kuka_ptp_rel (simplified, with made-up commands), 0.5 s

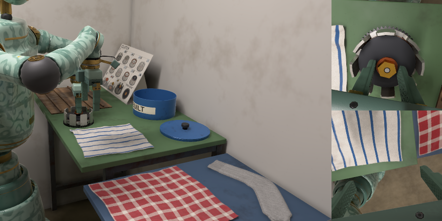R joints 100 46 -78 124 141 -125 96, 406 -176 187, 0 0 -100, 43 -90 0, 110. L joints 84 35 -89 136 113 -115 -27, 321 107 63, 0 0 -100, -25 97 0, 38. Torso joints 275. Base. Camera 541 -1266 537, 11 94 -32, 99 -9 7

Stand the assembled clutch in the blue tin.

R: PTP_REL {A1 -0.20, A2 0.00, A3 0.00, A4 -0.03, A5 -0.18, A6 0.05, A7 -0.08}
L: PTP_REL {A1 6.01, A2 -0.34, A3 -6.18, A4 -0.24, A5 -2.12, A6 7.67, A7 51.82}
SET_torso({t1 0.8})
